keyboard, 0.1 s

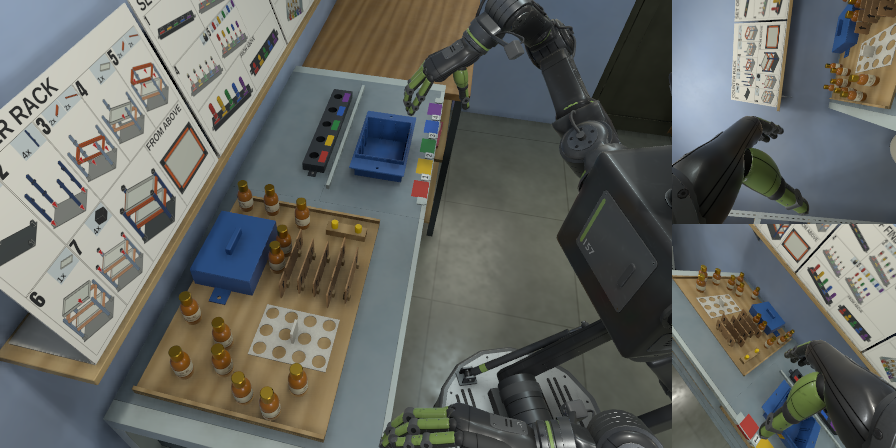R 214 611 865, 0 100 0, -99 0 -13, 96, tips 15 -12 123, 21 106 124, 4 106 125, -13 107 122, -28 104 102. L 110 652 170, -67 64 -38, 69 34 -64, 96, tips 15 12 123, 21 -106 124, 4 -106 125, -13 -107 122, -28 -104 102. Base. Camera 1778, 0 75 66, 100 0 0

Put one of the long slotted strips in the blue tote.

L> d10 f8 s1 i5 q4 l4
